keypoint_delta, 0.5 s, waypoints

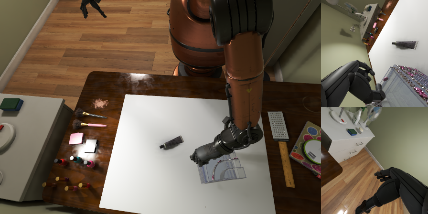R -363 513 756, 0 100 0, -99 0 14, 81, tips 13 -10 103, 18 89 104, 3 90 105, -11 90 102. L 100 661 101, 5 96 -28, 99 0 15, 16, tips 14 -20 90, 14 -59 92, 5 -37 62, -8 -34 55. Camera 817, -8 89 44, 100 9 0

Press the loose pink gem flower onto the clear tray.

R500500500 L502500499493501502502501504t500500500i500500500m500500499r500500499
